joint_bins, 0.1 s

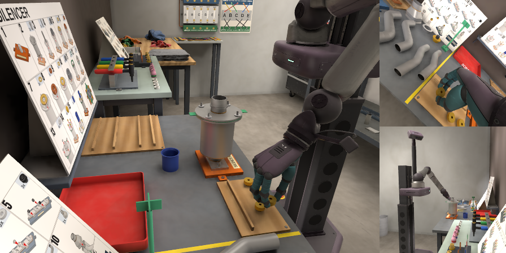R joints -95 74 -37 97 -37 0 110, 338 439 61, 0 1 -100, 97 26 0, 18, tips 15 29 124, 24 63 125, 6 62 125, -10 41 56, -22 41 51. Torso joints 783. Base. Camera 601 894 469, -14 -90 -42, -99 14 2

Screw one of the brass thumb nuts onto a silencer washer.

125 124 117 141 120 112 128 9 128 129 128 128 127 128 128 127 128 128 128 128 128 128 128 128 128 128 128
